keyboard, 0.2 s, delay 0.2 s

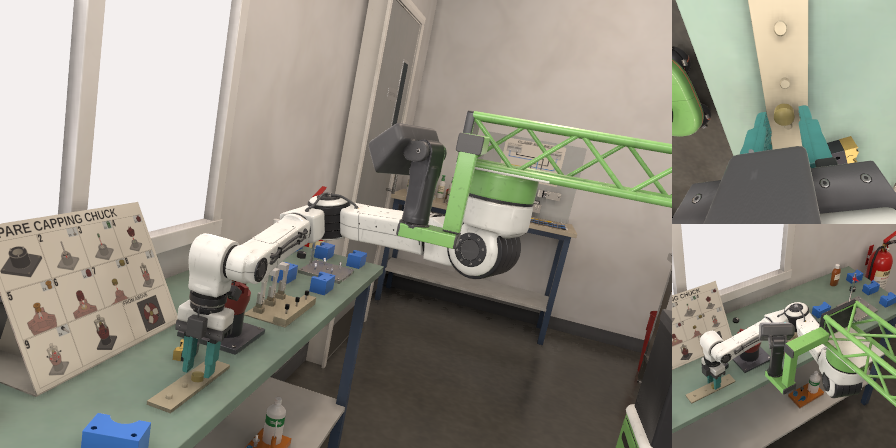R -176 530 1017, 0 100 0, -98 0 22, 34. Base. Camera 564, 3 20 98, 99 -17 0

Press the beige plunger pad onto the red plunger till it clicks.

> f1 w1 x34
